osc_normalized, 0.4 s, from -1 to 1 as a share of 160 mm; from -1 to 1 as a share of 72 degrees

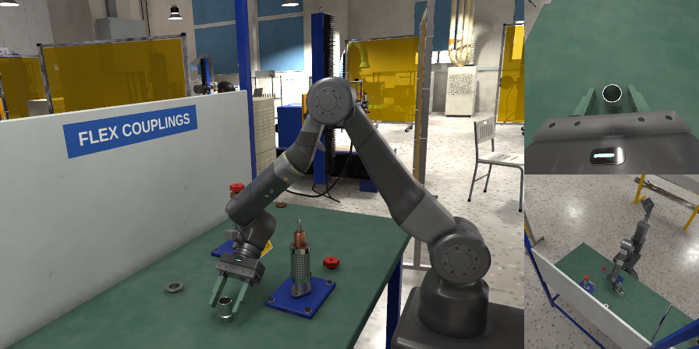R 529 247 42, 1 77 -64, 100 -1 0, 58. Base. Camera 11 912 580, 50 -83 -26, -86 -50 -5

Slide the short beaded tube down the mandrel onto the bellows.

[-0.002, 0.001, -0.021, 0.000, 0.000, 0.000, 0.67, 0.000, 0.000, 0.000]
